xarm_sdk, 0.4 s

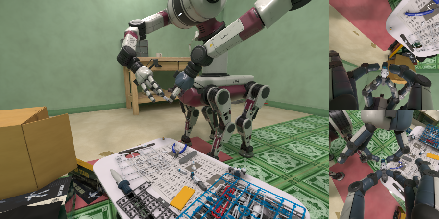R 507 193 502, -53 42 -74, 59 81 3, 6, tips 0 -13 144, 23 77 145, 0 11 146, -23 78 145. L 469 218 470, 38 -46 -80, 65 75 -13, 18, tips 0 19 129, 23 -101 131, 0 -17 131, -23 -102 129. Camera 788 868 608, -39 -89 -24, -91 41 -3
right.set_servo_cartesian([507.2, 193.3, 502.5, 177.4, -42.5, 145.5])
right.set_gripper_position(40)
right.move_thumb(0.0, -12.8, 144.0)
right.move_index(23.0, 77.5, 144.6)
right.move_middle(0.0, 10.9, 146.0)
right.move_ring(-23.0, 77.5, 145.0)
left.set_servo_cartesian([468.7, 218.0, 469.9, -170.9, 35.9, 144.5])
left.set_gripper_position(124)
left.move_thumb(0.0, 19.2, 128.8)
left.move_index(23.0, -100.8, 130.9)
left.move_middle(0.0, -17.0, 131.0)
left.move_ring(-23.0, -102.5, 129.1)

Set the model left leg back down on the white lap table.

right.set_servo_cartesian([507.1, 193.5, 502.6, 177.3, -42.5, 145.5])
right.set_gripper_position(0)
right.move_thumb(0.0, 5.9, 135.1)
right.move_index(23.0, 77.4, 144.6)
right.move_middle(0.0, -18.2, 129.9)
left.set_servo_cartesian([469.9, 217.4, 467.9, -170.0, 36.0, 145.6])
left.set_gripper_position(109)
left.move_thumb(0.0, 16.8, 128.8)
left.move_index(23.0, -102.7, 129.1)
left.move_middle(0.0, -14.5, 130.9)
left.move_ring(-23.0, -102.8, 128.8)
